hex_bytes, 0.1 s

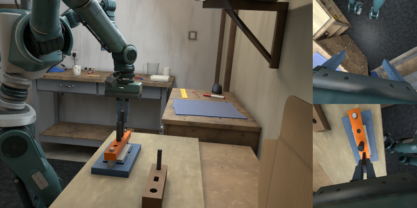R -96 256 840, 0 100 1, -99 0 12, 10. L -242 58 1379, 0 100 0, -56 0 83, 110. Base. Camera 409, 1 23 97, 100 -5 0

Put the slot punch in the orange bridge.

7F1802803800800800FF6800800800800800800000800800800
